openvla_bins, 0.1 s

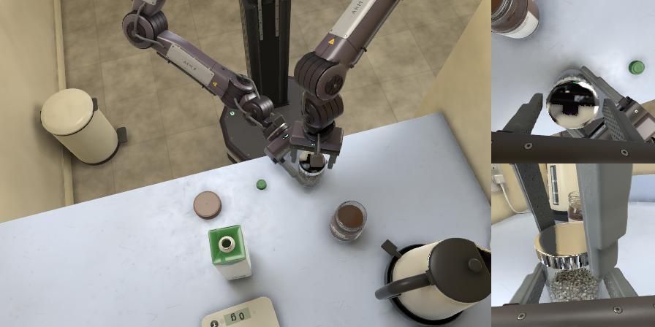R 168 18 1021, 66 75 -10, -75 63 -22, 67. L 162 -8 976, 5 50 87, -97 -16 15, 77. Camera 1001, -7 -41 -91

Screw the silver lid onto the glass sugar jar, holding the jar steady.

128 128 128 128 128 128 139 127 129 128 134 126 121 179
